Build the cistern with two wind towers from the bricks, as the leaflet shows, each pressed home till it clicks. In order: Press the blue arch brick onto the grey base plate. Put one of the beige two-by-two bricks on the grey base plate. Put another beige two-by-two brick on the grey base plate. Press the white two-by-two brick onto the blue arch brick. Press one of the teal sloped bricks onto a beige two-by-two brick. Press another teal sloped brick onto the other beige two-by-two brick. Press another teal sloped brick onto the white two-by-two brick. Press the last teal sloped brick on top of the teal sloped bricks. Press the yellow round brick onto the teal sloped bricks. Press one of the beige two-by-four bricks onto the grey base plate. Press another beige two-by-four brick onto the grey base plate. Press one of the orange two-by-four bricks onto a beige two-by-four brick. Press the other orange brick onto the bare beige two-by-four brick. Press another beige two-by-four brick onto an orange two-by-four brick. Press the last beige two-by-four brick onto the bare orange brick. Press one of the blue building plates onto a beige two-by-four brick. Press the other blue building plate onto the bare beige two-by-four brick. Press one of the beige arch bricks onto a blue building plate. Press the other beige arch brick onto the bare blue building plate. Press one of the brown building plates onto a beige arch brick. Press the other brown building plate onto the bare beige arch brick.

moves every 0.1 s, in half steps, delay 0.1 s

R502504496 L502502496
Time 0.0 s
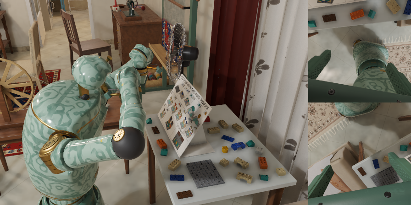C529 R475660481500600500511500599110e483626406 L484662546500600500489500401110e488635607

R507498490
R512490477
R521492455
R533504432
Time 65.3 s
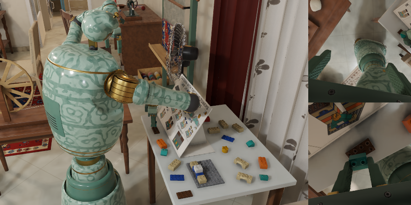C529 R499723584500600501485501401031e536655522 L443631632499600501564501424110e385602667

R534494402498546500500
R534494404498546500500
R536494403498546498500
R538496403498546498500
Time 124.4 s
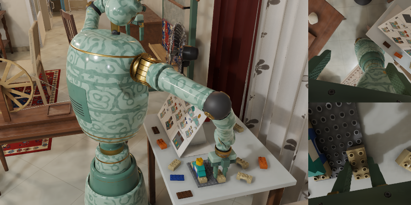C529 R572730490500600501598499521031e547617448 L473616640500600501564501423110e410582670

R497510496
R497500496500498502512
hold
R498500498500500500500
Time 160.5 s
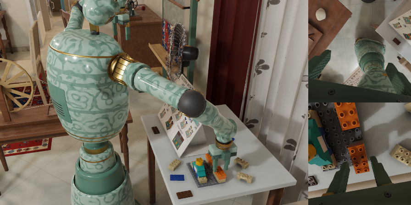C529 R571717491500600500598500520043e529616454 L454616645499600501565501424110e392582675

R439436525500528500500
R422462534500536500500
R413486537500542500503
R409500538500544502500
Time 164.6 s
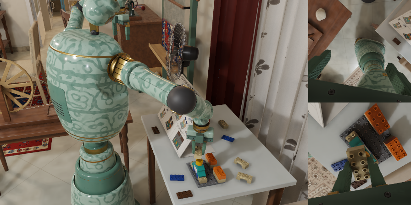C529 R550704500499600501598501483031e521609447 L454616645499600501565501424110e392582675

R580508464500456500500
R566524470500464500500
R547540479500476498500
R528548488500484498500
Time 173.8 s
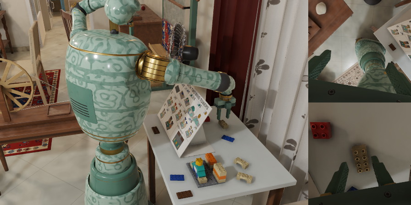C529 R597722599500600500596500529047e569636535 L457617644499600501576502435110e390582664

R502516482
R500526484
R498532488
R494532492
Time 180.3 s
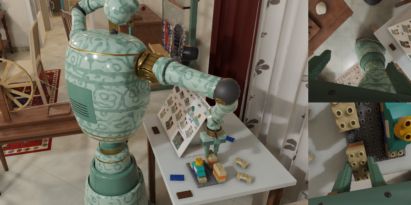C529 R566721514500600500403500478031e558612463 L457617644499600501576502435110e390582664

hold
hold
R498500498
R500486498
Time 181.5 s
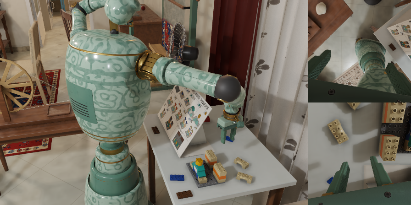C529 R587703523500600500412499452043e558610463 L457617644499600501576502435110e390582664

R560490582500468498500
R538514592500470498500
R516534594500472498500
R502550594500474498500e536568614
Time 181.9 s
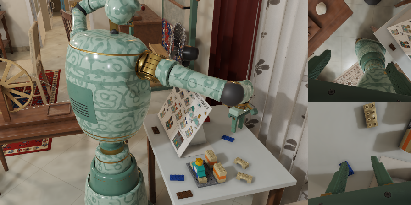C529 R600700540499600500426499433046e566621476 L457617644499600501576502434110e390582664

R494562588500474498500
R490568578500476496500
R488570562500478496500
R490560536500486498500
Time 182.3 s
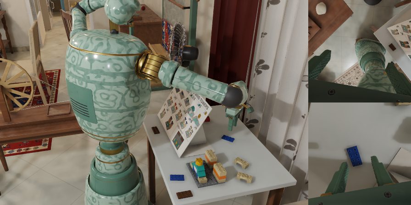C529 R600712560499600499440499420046e570633494 L457617644499600501576502434110e390582664

R492546514502494498500
R494528500
hold
hold
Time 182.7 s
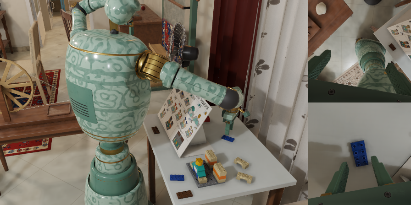C529 R598722565499600500446499416046e570638500 L457617644499600501576502434110e390582664

hold
R498512496500502500500
R496524494500504500500
R496534496
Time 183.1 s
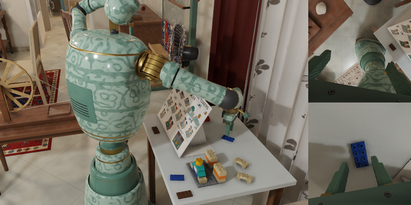C529 R599723565500600500445500417046e570639500 L457617644499600501576502435110e390582664

R496540496500502498500
R496536496
R496528496
R496514498
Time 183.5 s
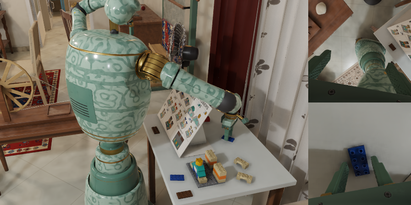C529 R598731565500600500444500417046e569643503 L457617644499600501576502435110e390582664

R496504496500500500460
R496500496500500500460
R498500496500502500469
hold
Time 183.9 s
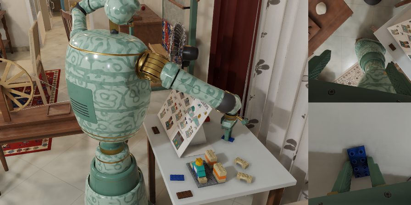C529 R598732565500600500444500417031e568644503 L457617644499600501576502435110e390582664

R496498498
R494484496
R492468488500502500500
R484458464500510500500
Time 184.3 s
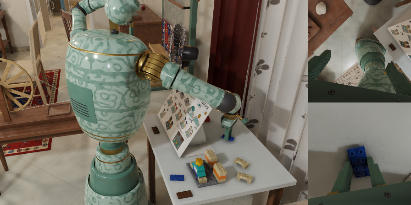C529 R598730565500600500443500418031e568643502 L457617644499600501576502435110e390582664

R476456436500518500500
R468466412500520500500
R466476398500520502500
R464480394500520502500
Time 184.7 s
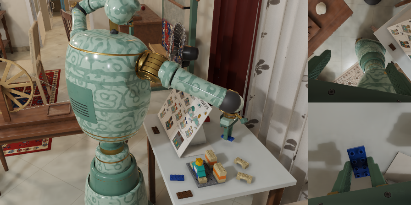C529 R593721550501600500433500425031e568635488 L457617644499600501576502434110e390582664

R462480394500520502500
R456474402500524500500
R446468408500532500500
R432462420500542500500
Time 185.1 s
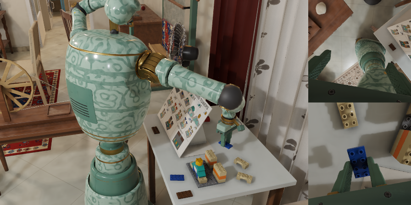C529 R584715529501600500422500438031e563622471 L457617644499600501576502435110e390582664

R424462432500550500500
R424478446500548502500
R430498458500544502500
R456520474500526500500
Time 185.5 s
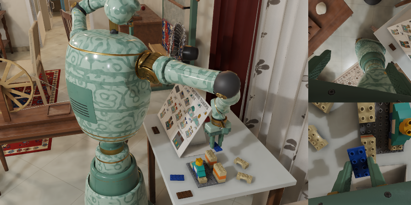C529 R569709516500600500405500469031e556605461 L457617644499600501576502435110e390582664

R482532488498510500500
R494524494
R498510496
hold
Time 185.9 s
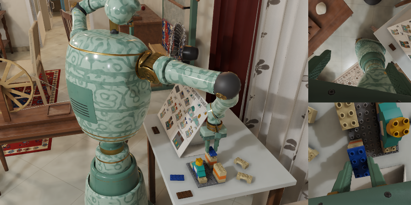C529 R565713514499600499403499477031e556606461 L457617644499600501576502434110e390582664

hold
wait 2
R500508496
R500514496
R500514498
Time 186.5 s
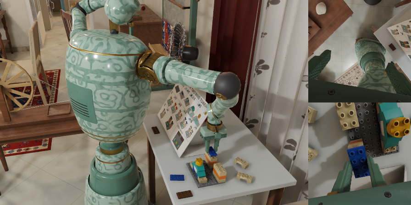C529 R565714514499600499403499477031e556606461 L457617644499600501576502435110e390582664

R500512498500498498500
R500508496
hold
hold
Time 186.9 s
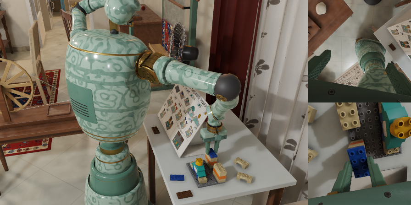C529 R566716514500600499403500476031e557608462 L457617644499600501576502435110e390582664

R498504500
R496504500
R494504498502500500500
R496504494
hold
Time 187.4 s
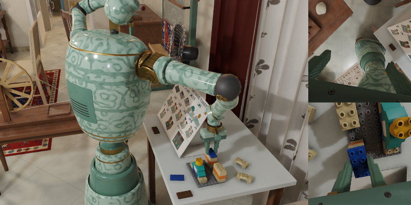C529 R565716515500600500403500476031e557608462 L457617644499600501576502435110e390582664

R500504494
R500506496
R500510498
R498516498
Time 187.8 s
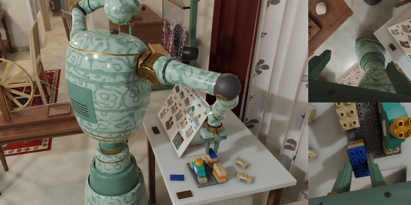C529 R566716514499600500403499476031e557608462 L457617644499600501576502435110e390582664

R498522498
R498526498
R498524498
hold
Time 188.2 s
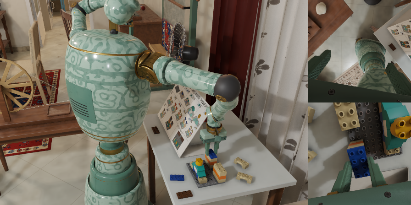C529 R566717514500600500403500477031e557609462 L457617644499600501576502434110e390582664

R498520496
hold
R498518496
R498512496
R498504496500500500511
hold
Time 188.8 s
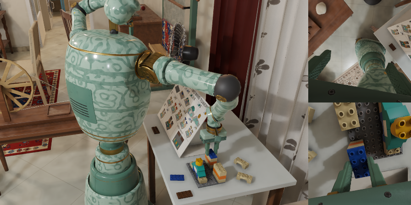C529 R566717514500600500403500477034e557609462 L457617644499600501576502435110e390582664

R498502498
hold
R498498498
R500488496
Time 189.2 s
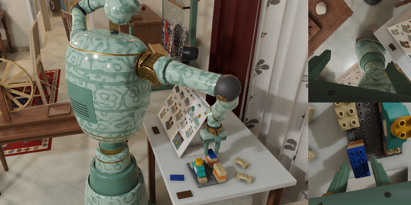C529 R566717515500600500403500477042e557609462 L457617644499600501576502435110e390582664

R500474496500500500504
R498454498
R498442498e490488490
R498450496
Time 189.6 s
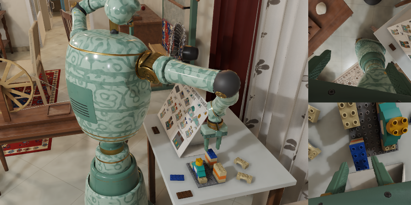C529 R566709515499600500403499477046e556604461 L457617644499600501576502435110e390582664

R498466496
R498484496
R498498496
hold
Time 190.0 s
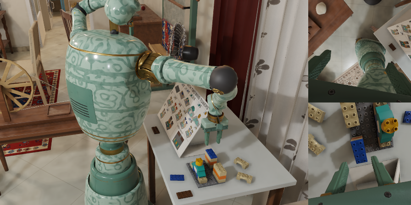C529 R566702515499600500403499477046e552599458 L457617644499600501576502435110e390582664

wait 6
B498500496
B492499483
B483497465
B475497450
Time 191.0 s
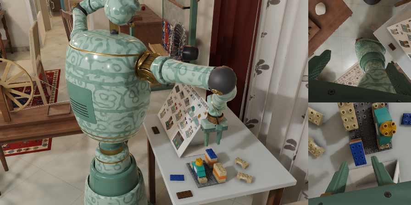C529 R564702511499600499402499479046e549599454 L459617643499600501574501433110e392582663

B471497441
R495502494 B470496438
B470496439
B474497448
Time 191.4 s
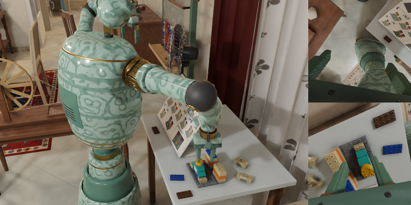C529 R550702480499600500400499495046e526599428 L468617628499600502562502421110e406582660

B481498461
B490499479
hold
hold
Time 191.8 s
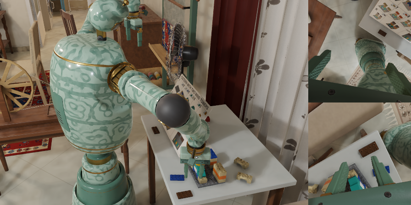C529 R537702461499600500400499507046e507599412 L473616617499600502552502415110e416582657

hold
hold
R494496506500490500500 L495502497
R492494515500476500500 L498504501500500500500
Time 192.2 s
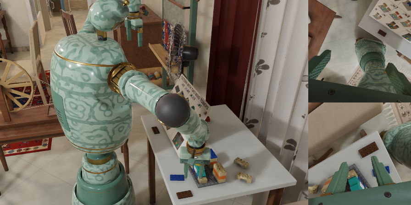C529 R537702461499600500400499507046e507599412 L474617618499600502552502415110e416582657

R486508528500454500500
R481522540502436499500
R481532546502426499500
R480536548502422499500
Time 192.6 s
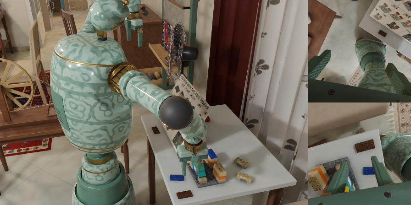C529 R535703468499600500403499475046e510603413 L474617618499600502552502415110e415583657

R476536552500422500500
R476536552499422498500
R473536553501422497500
R468536552502422499500
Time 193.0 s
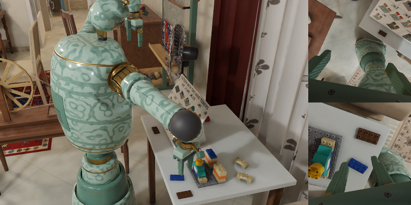C529 R531711479499600500434499425046e517616417 L474617618499600502552502415110e415583657

R467536548500426500500
R468538544500432500500
R472536532500450500500
R480530517501472497500
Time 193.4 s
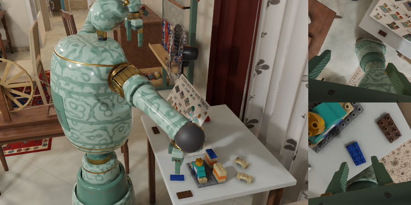C529 R525718490499600500484500401046e522631423 L474617618499600502552502415110e415583657

R489518504501488497500
hold
hold
R499502498
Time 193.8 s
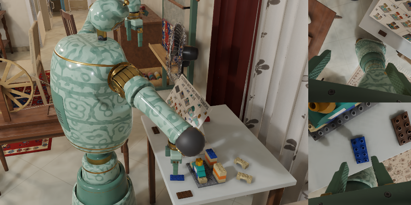C529 R522722493500600500497500400046e522635425 L474617618499600502552502415110e415583657

R499504498
R505512494
R508524491500502500500
R508536491
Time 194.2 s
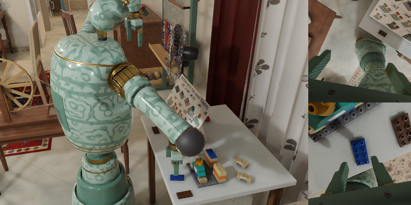C529 R523724492500600500497500400046e522635425 L474617618499600502552502415110e415583657

R503542495e512528525
R499538496
R499530498
R496518499
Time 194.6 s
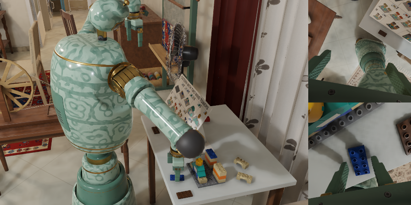C529 R525731492500600500496500400046e523638427 L474617618499600502552502415110e415583657

R497508499500500500460
R497502497500500500460
R497500497499500498460
hold
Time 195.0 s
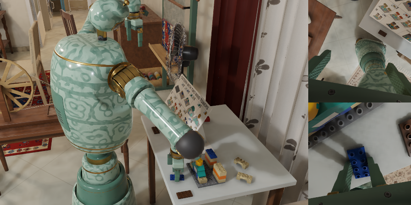C529 R524733492499600501496501400031e523640428 L474617618499600502552502415110e415583657

R497500499
R496486499
R496466499
R503438497500504500500
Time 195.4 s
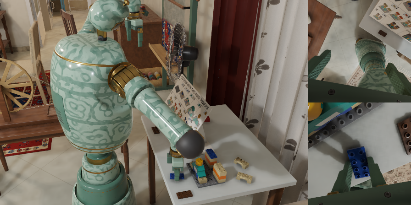C529 R524730492500600500496500400031e523639427 L474617618499600502552502415110e415583657

R514418498500510500500
R531412499501522502500
R552416498498536501500
R570438497498554501500
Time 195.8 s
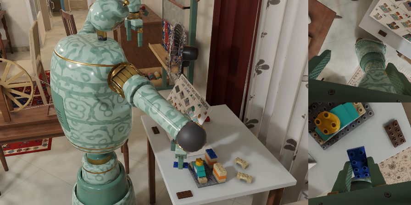C529 R530712492500600501484501401031e523629423 L474617618499600502552502415110e415583657

R580464494500568500500
R586486494500574500500
R586502494499576498500
R587508496499576498500
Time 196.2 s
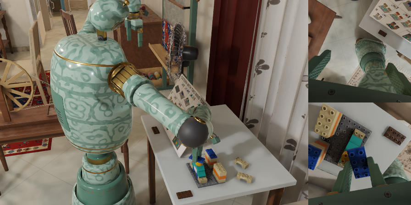C529 R547705491499600500438500422031e524625423 L474617618499600502552502415110e415583657

R586512494499574498500
R580518494499568498500
R566526496499556496500e530542549
R541532497499536496500
